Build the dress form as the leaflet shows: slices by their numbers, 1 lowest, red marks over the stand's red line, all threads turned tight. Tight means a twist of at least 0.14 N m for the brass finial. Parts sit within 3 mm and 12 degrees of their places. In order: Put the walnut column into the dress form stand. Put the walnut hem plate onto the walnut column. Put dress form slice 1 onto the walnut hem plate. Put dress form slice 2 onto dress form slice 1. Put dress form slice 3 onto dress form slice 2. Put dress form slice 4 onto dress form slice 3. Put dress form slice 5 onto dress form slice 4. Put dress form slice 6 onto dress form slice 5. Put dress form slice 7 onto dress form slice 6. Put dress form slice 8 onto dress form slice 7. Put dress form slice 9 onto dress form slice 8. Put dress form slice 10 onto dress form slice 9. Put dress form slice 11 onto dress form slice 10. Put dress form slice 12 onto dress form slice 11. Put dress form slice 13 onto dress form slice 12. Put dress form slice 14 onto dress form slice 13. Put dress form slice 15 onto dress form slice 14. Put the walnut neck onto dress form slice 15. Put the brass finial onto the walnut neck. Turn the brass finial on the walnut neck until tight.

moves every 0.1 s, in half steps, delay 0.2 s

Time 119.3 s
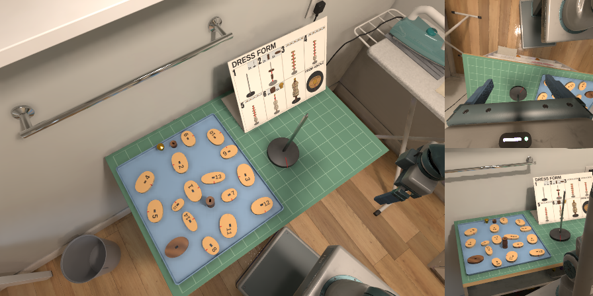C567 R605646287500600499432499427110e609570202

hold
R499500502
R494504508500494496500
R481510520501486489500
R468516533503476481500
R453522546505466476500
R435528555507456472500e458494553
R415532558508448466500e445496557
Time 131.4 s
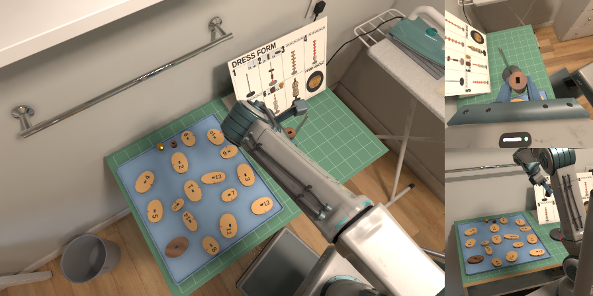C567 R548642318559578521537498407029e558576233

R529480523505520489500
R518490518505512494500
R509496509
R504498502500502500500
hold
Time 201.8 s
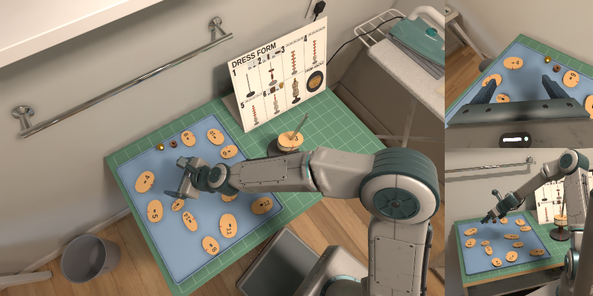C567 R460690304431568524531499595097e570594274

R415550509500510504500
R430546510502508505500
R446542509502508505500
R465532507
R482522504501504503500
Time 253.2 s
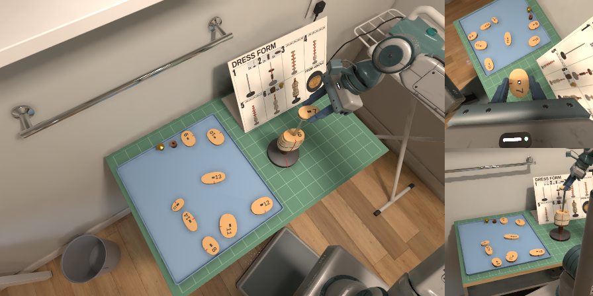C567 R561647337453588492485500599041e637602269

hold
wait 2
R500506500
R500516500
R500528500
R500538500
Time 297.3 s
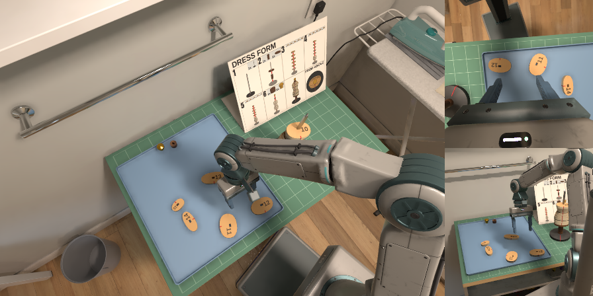C567 R517692284517594469414499450072e574589269

R471552454491538496500
R479546465493532496500
R487536480495522497500
R494524490496514498500
R497510496
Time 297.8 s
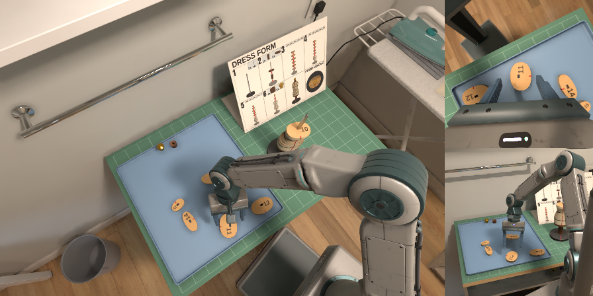C567 R509707271507591458401500483072e567595273

hold
hold
R502508496
R501518494499500502500
R502526492
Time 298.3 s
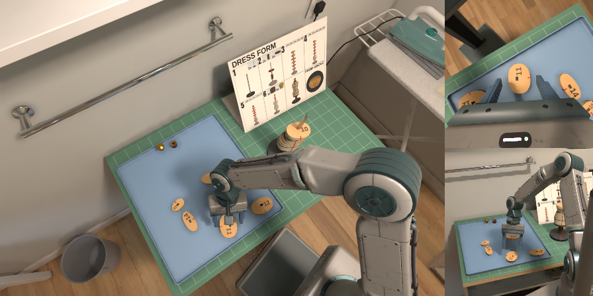C567 R508709270506590457401500487072e565596275

R502532492
R502534492
R501530494
R499522497
R500516500
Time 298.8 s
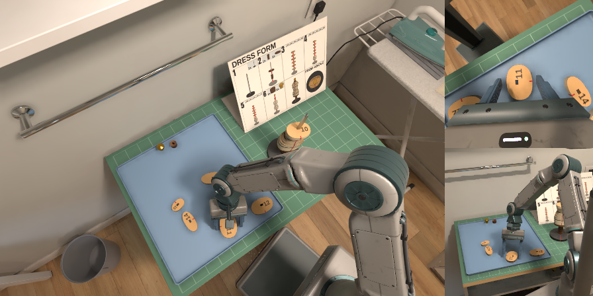C567 R509717268505590456401500487072e563600278

R500510500
hold
hold
hold
R499498502500500500460
R500498500500500500460
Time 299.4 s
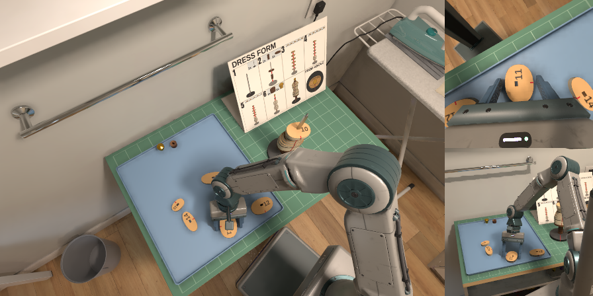C567 R508720268505590456401500487072e562602279

R500500500500500500460
R500500500500500500490
R500500500500500500490
R500500500500500500490
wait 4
R502478501
R504454502500498500500e521474486
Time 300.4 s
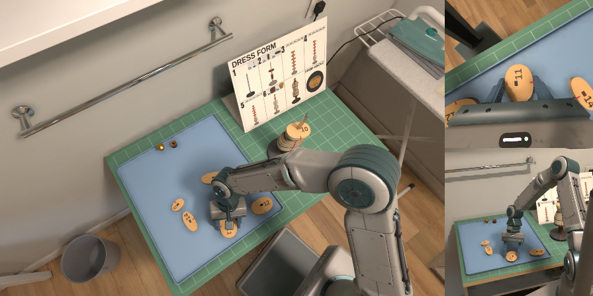C567 R508719268505590456401500487058e562602279

R512432508505484503500e529462474
R523418521508468506500
R539408533510456507500
R552404544511450505500
R558406549510448503500
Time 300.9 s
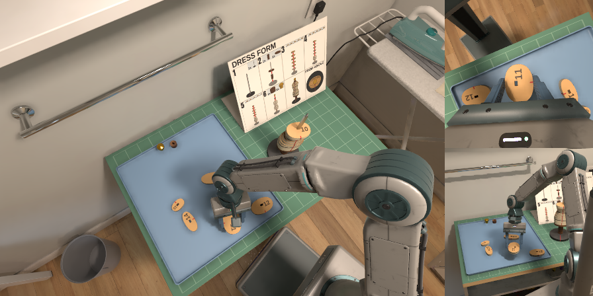C567 R512704271509592461404497472058e568594273

R561408553508448502500
R562412555508448502500
R564414559506448501500
R564414559505448498500e535478466
R564416559504450496500
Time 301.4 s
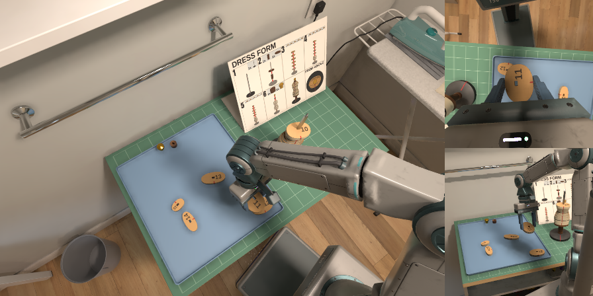C567 R528679285520595476428498430058e580581260

R565420562504450493500
R564422563502450492500
R564424565500450491500
R562426564500450491500
R556434563500452491500
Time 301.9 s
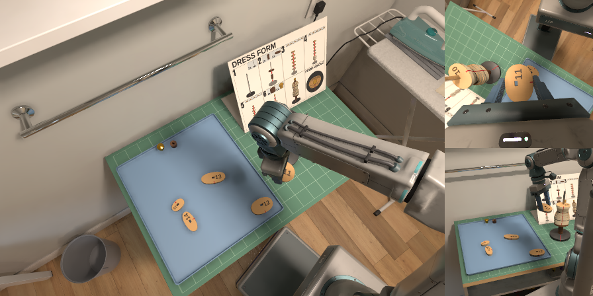C567 R545657301532594491467502405058e588576251

R550444561498458490500
R542458555498464490500e513504513
R532470547498470490500
R521482535499478493500
R511492523500486496500
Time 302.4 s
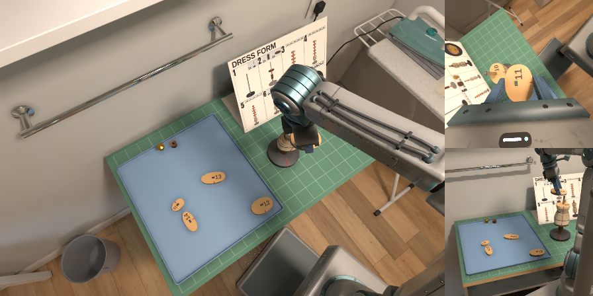C567 R558642317541591503506501400058e591575250

R505498512499492497500
hold
hold
hold
hold
hold
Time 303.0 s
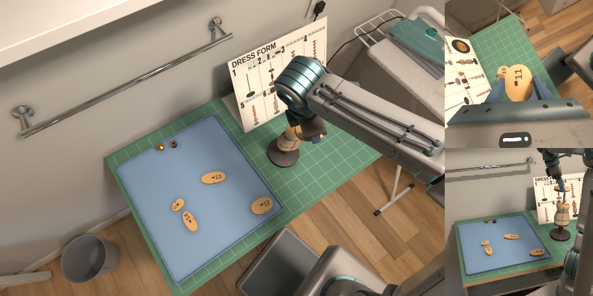C567 R561640321543590506516499401058e592576252

R498500499
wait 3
R503500508
R504500520
R508502533
R510504543
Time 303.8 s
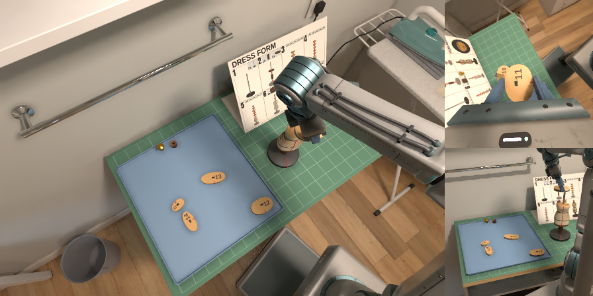C567 R561640322543590506516499401058e592577252

R511506546503500499500
R511508546
R509510536
R507514526
R503516513
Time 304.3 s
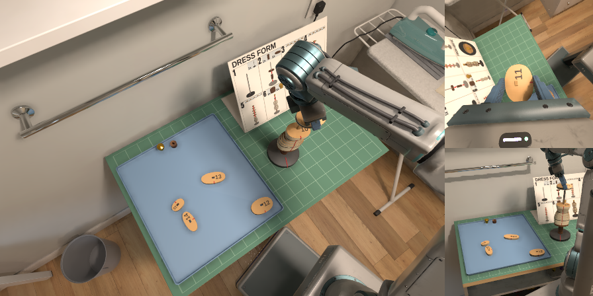C567 R563641332543590507515500401058e592581261

R500516504
R498518499
R498518499
hold
hold
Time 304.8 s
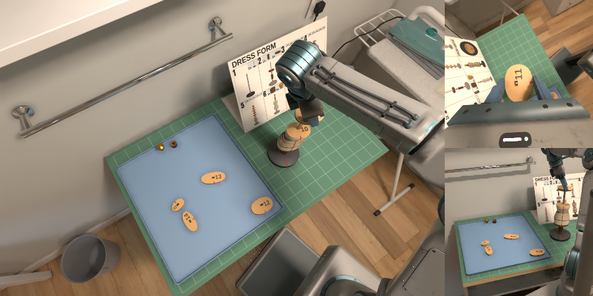C567 R564645336544590507515500401058e592583264

R501500498
hold
R500502500
R499506502
R500516500e507506508
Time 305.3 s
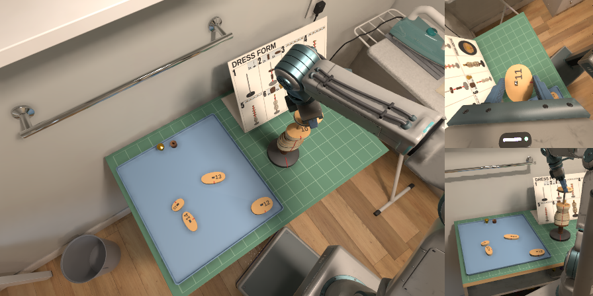C567 R564647336543590507516500401058e592583264

R500526500
R500538500
R500552500
R500562500
R500562500
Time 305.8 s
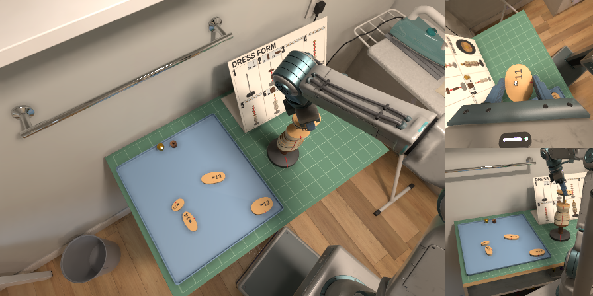C567 R564652336544590507516500401058e593584265

R500552500
R501536498
R500524500
R498512499
hold
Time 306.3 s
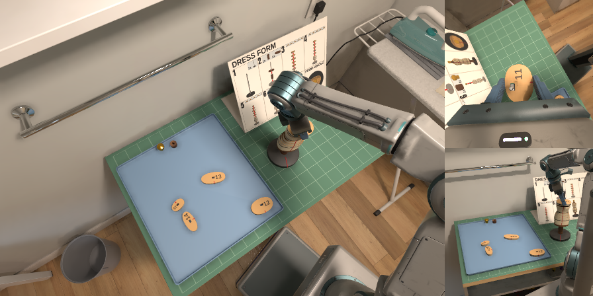C567 R564666336544590507516500401058e593587269

R498502499499500502500
hold
R500502500500500500517
hold
hold
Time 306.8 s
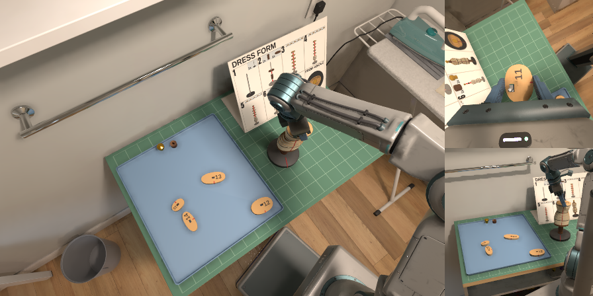C567 R564667336543590507515500401058e593587270

hold
hold
hold
R486486497
R470472494499500502500
R451464482498498504500e488496496
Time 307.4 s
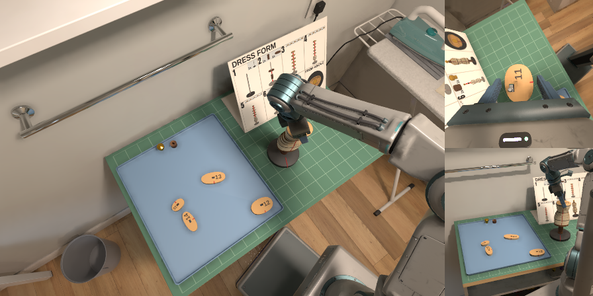C567 R564668336544590507515500401075e593587270

R441468466496494507500e489492490
R442500442494490513500e496484478
R448536420495488515500e504480469
R460560411495486515500
R468570412495486515500
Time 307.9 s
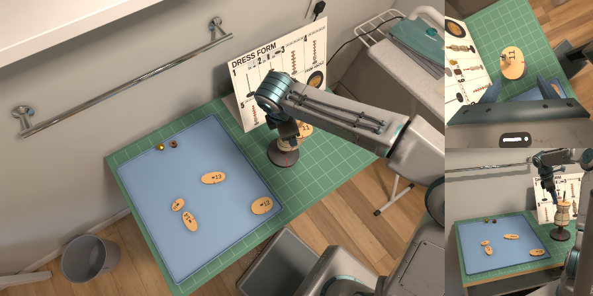C567 R551662328538592506520498402075e591585267

R473576415495488515500
R476580419495488515500
R479582420495488515500e507500499
R482584424495488515500e504504509
R485582432496490513500e499508515
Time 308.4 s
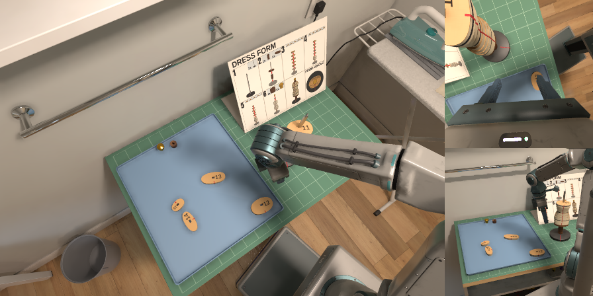C567 R543681305525597506532498405075e592581261

R487576442496490512500e493512519
R489566454497490510500e492514521
R494558468497492510500e491514522
R496544482498496508500e494514521
R497528492500498504500e496510516
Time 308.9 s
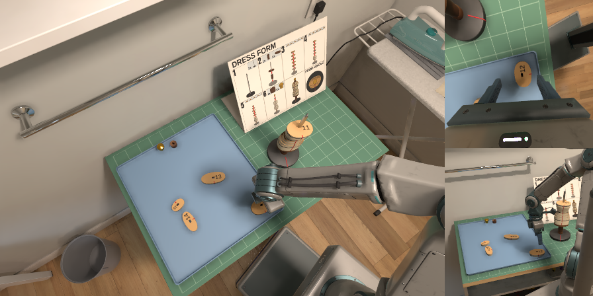C567 R539702289513599505542499409075e591584265

R500512496
hold
hold
R499500502
R499502502500500500490
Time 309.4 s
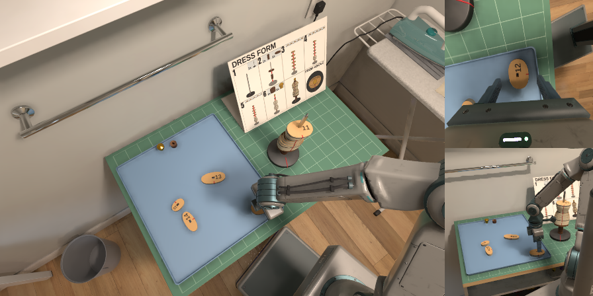C567 R538709286509599504544500410075e590586268

R500508500
R502518501
R504528502
R502534501
R502534501
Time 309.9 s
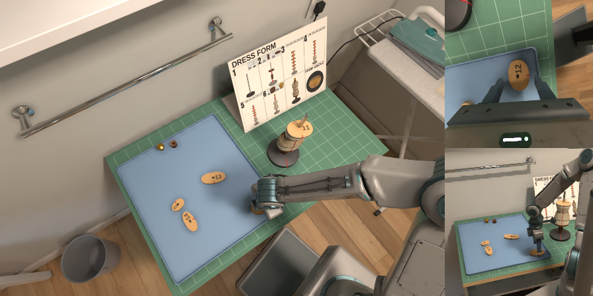C567 R539712286509599504544500410065e589587269

R500532500
R500526500
R500518500
R500508500
hold
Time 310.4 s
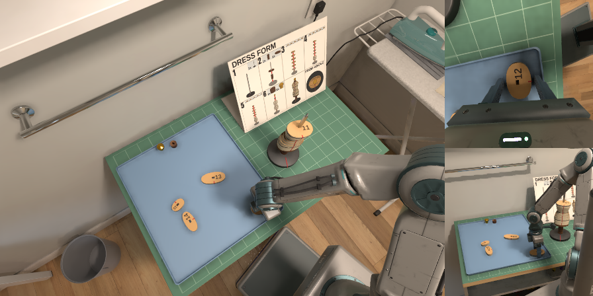C567 R539720286509599504544500410065e585591274

hold
R500500500500500500460
R500500500500500500460
R500500500500500500460
R500500500500500500490
R500500500500500500490
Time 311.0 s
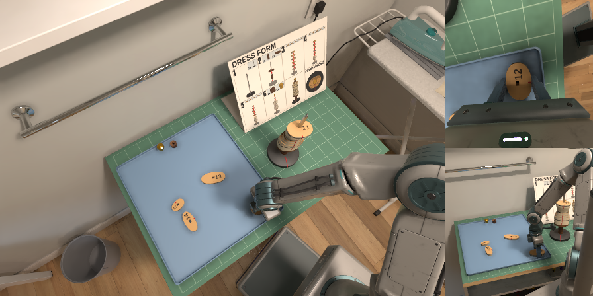C567 R539721286509599504544500410051e585592275

R500500500500500500490
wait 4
R500480500
R502458501
R504436504500502500500
R507420513500504500500e542464452
R513406522500508500500e548462444
R521398529500510500500e545462437
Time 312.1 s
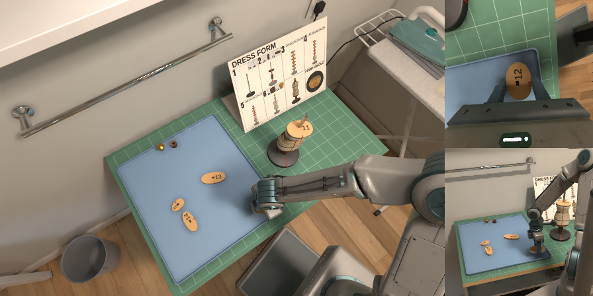C567 R539713287509599505543500410051e588587270

R525396535500510500500
R528398538498510499500
R528400543498510499500
R529400546500512500500
R531400549500512500500
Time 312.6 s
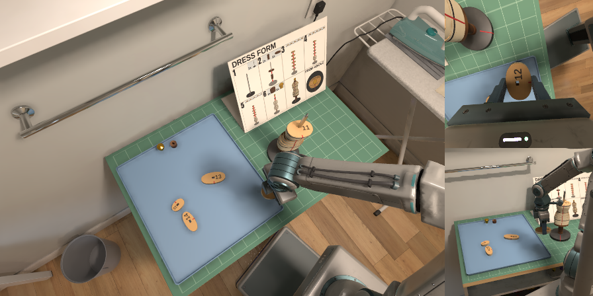C567 R544686294510599504535500406051e599577253

R532400552500512500500e512492475
R532402556500510500500
R534408557500510500500
R532418556500512500500
R529430555499510497500
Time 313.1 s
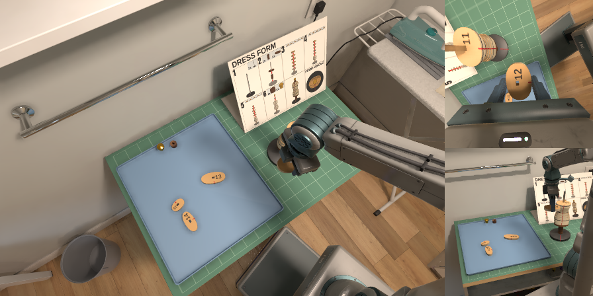C567 R552659307509600503526500403051e602574243

R525446553499508497500
R521462548500508500500
R515478537
R508490524500504500500
R503498513
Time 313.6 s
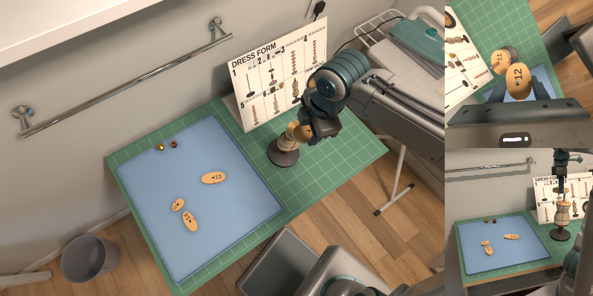C567 R559642321510599501517500401051e604576249

hold
hold
hold
R503500513
R506500528
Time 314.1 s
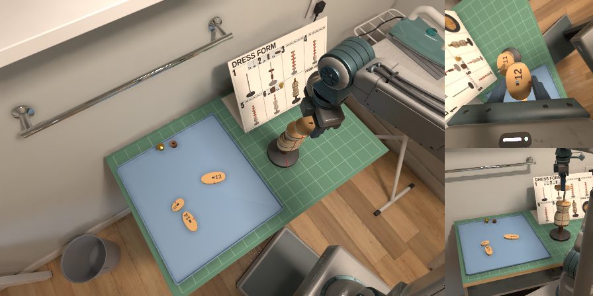C567 R560641324510599501515500401051e604577252

R509504540
R510510547e509526545
R507514544503500499500e509524540
R506518532
R504518515
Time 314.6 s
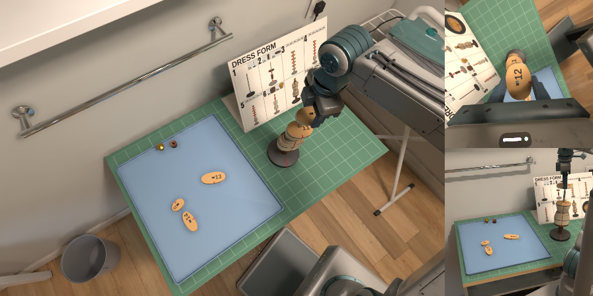C567 R562642333510599501515500401051e605581259

R502518505
R499518502
R500518500
R501512498
R500504500
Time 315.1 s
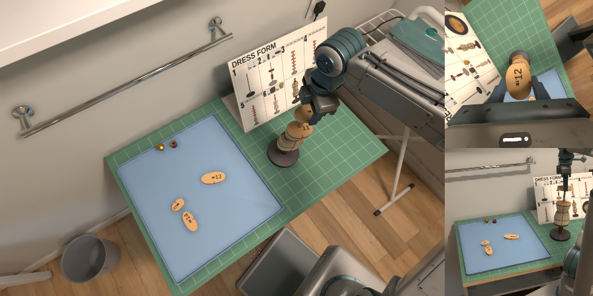C567 R563647337510599502516500401051e606584263

hold
hold
R500508500
R500516500
R500526500
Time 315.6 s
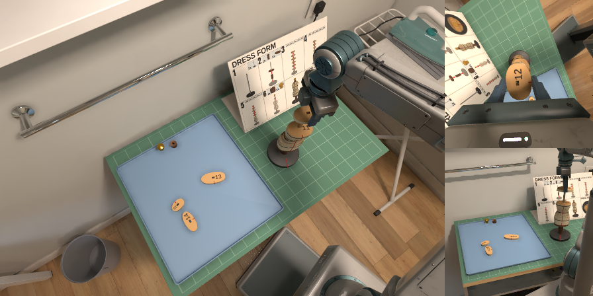C567 R563648337510599502516500401051e606584263

R500536500
R500550500
R500558500
R500552500
R500538500
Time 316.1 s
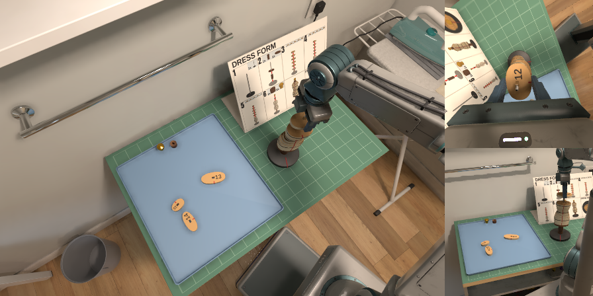C567 R563658337511599502516500401051e607585265

R500524500
R500516500
hold
hold
R500502500
